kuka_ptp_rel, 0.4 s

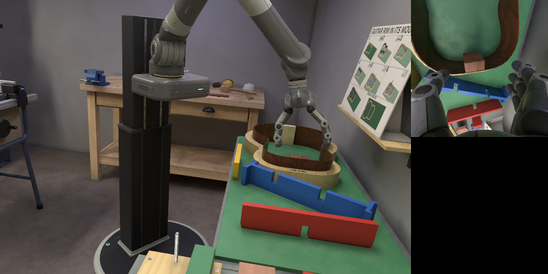R joints 15 40 43 111 -67 40 22, 605 185 1020, 25 4 -97, 82 52 24, 134, tips 0 -80 176, 30 78 178, 0 77 178, -30 78 178. Torso joints 884. Base. Camera 1114 -776 1346, -68 66 -32, 68 73 7

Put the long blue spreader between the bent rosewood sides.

PTP_REL {A1 -0.42, A2 -1.48, A3 -3.03, A4 0.57, A5 2.09, A6 -3.95, A7 14.85}
GRIP(108.4)
SET_thumb({thumb_x 0.0, thumb_y 6.9, thumb_z 0.4})
SET_index({index_x 0.0, index_y -15.0, index_z -0.1})
SET_middle({middle_x 0.0, middle_y -14.1, middle_z -0.1})
SET_ring({ring_x 0.0, ring_y -14.8, ring_z -0.2})
